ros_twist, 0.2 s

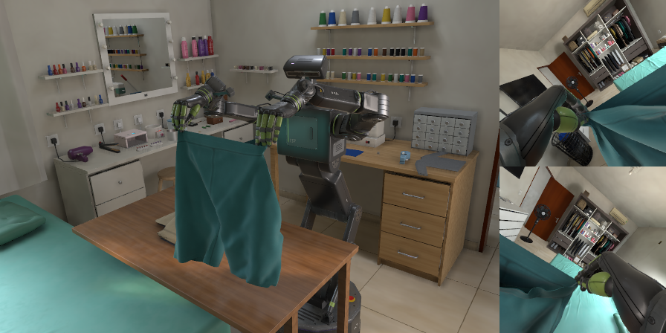R 709 -86 1327, 53 4 -85, 85 -2 53, 0, tips 16 53 122, 24 56 127, 5 44 123, -13 47 122, -28 49 109. L 705 245 1328, 52 -1 -85, -85 -1 -52, 0, tips 14 -46 124, 22 -53 127, 2 -47 125, -12 -46 121, -28 -49 109. Base. Camera 1557 911 1644, -72 -61 -34, -63 78 -5

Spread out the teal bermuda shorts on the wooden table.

right_twist: {linear: {x: 0.107, y: 0.011, z: -0.011}, angular: {x: -0.06, y: -0.14, z: -0.02}}
right_gripper: {position: 0.000}
right_thumb: {thumb_x: 0.000, thumb_y: 0.000, thumb_z: 0.000}
right_index: {index_x: 0.000, index_y: 0.000, index_z: 0.000}
right_middle: {middle_x: 0.000, middle_y: 0.000, middle_z: 0.000}
right_ring: {ring_x: 0.000, ring_y: 0.000, ring_z: 0.000}
right_little: {little_x: 0.000, little_y: 0.000, little_z: 0.000}
left_twist: {linear: {x: 0.107, y: 0.013, z: -0.009}, angular: {x: 0.01, y: -0.17, z: 0.03}}
left_gripper: {position: 0.000}
left_thumb: {thumb_x: 0.000, thumb_y: 0.000, thumb_z: 0.000}
left_index: {index_x: 0.000, index_y: 0.000, index_z: 0.000}
left_middle: {middle_x: 0.000, middle_y: 0.000, middle_z: 0.000}
left_ring: {ring_x: 0.000, ring_y: 0.000, ring_z: 0.000}
left_little: {little_x: 0.000, little_y: 0.000, little_z: 0.000}
cmd_vel: {linear: {x: 0.000, y: 0.000}, angular: {z: 0.00}}
